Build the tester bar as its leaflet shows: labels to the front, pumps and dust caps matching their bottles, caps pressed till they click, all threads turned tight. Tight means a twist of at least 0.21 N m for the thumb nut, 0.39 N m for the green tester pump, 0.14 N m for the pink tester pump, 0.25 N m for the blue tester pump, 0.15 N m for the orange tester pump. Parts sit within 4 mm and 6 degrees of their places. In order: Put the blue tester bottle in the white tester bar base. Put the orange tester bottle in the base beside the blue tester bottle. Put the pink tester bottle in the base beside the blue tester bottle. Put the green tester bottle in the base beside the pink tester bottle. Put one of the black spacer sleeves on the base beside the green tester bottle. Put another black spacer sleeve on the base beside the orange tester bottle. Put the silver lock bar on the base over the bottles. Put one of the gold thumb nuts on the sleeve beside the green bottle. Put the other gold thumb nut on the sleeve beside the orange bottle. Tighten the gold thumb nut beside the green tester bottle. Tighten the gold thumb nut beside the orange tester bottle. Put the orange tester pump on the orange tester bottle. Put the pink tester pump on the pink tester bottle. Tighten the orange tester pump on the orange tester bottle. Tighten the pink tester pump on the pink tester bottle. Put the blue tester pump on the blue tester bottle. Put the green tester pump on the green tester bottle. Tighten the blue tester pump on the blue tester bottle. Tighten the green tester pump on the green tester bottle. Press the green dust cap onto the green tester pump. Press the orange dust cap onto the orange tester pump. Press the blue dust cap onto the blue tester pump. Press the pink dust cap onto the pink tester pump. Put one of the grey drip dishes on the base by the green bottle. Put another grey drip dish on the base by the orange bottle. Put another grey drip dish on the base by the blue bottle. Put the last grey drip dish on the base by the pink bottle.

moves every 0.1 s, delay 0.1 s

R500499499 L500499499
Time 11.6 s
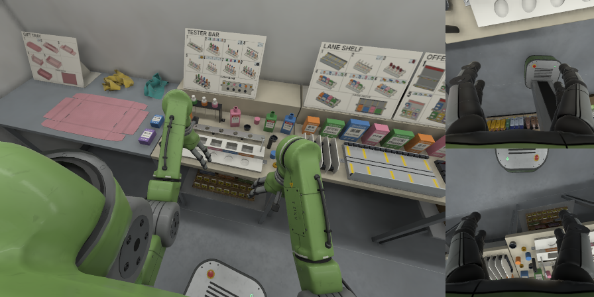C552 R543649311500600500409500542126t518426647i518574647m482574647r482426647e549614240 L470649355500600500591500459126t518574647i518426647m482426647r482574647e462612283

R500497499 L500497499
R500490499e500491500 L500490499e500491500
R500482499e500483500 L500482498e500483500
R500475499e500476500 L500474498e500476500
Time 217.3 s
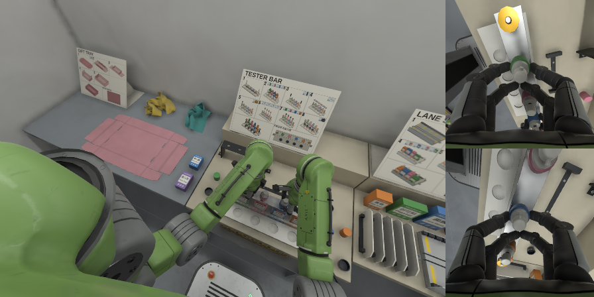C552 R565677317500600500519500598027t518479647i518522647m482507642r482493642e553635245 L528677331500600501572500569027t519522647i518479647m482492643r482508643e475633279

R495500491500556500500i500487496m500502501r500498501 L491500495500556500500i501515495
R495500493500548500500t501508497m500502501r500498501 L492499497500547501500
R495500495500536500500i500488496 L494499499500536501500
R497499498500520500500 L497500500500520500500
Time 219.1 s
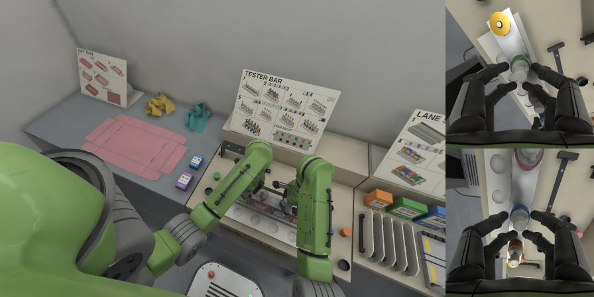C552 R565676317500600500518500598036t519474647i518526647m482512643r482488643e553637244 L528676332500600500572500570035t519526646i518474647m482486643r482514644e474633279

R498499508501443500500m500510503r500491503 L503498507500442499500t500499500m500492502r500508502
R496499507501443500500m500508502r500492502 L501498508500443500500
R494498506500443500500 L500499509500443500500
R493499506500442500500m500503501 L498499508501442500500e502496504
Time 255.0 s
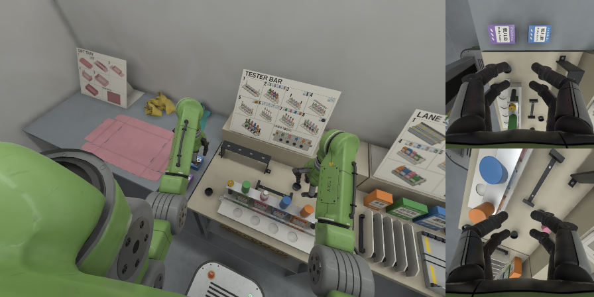C552 R582666330499600499484501599037t518473647i518526646m482526646r482474646e560617258 L475664365500600500545500589037t519527646i518474646m482474646r482526647e464620291

R528523524502461500500
R529522524502461500500
R528522524501461499500
R524519521501466499500
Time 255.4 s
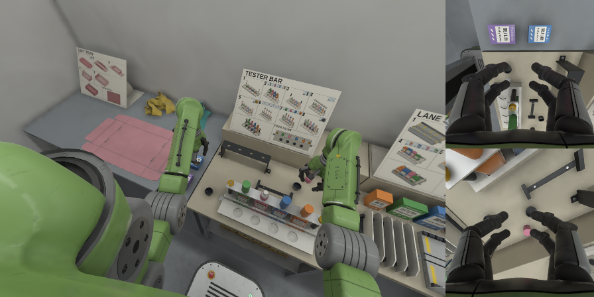C552 R594675341499600499434500575037t518474647i518526646m482526646r482474646e567615269 L475663365500600500545500589037t519527646i518474646m482474646r482526647e464619291

R519515516502473500500
R512509509502484500500
R505504503502493499500
R501501500501497499500
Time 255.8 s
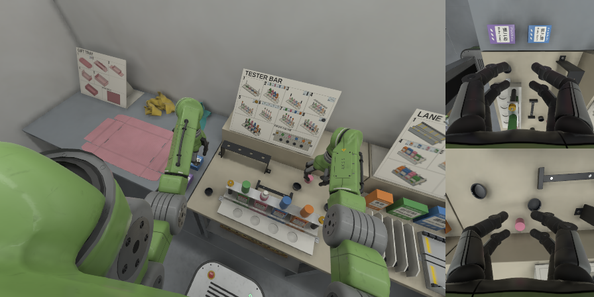C552 R602682347499600499410500544037t518474647i518526646m482527646r482474646e572612276 L475664365500600500545500589037t519527646i518474646m482474646r482526647e464619291

hold
hold
hold
B503500500
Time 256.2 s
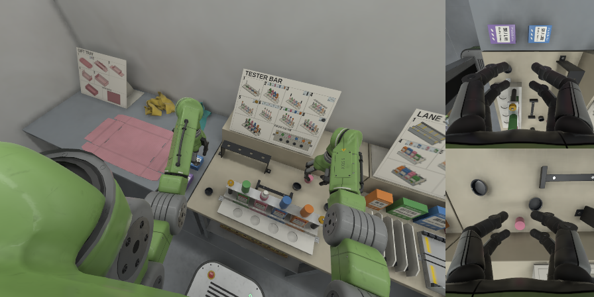C552 R603682348500600500409500541037t518474647i518526646m482527646r482474646e573612277 L475663365500600500545500589037t519527646i518474646m482474646r482526647e464619291

B513500499
B525500499
B532500498
B530500498
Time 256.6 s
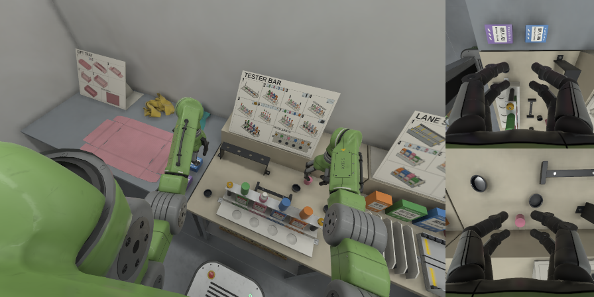C552 R603681350500600501409500541037t518474647i518526646m482527646r482474646e574612280 L476663367500600500545500589037t519527646i518474646m482474646r482526647e465619294

B521500498
hold
hold
hold
